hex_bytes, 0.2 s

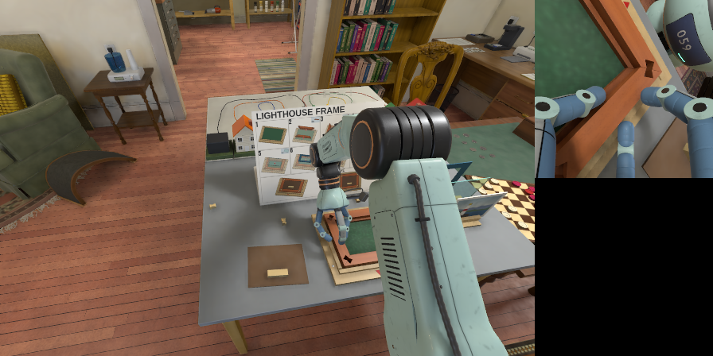R 209 618 353, 17 71 -68, -83 -27 -49, 38, tips 0 -29 147, 24 14 146, -20 14 145. Base. Camera 659, 0 72 70, 100 0 0

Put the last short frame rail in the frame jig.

85387076C81D7ED7EAA528008008008008008007DF80B80A800800800
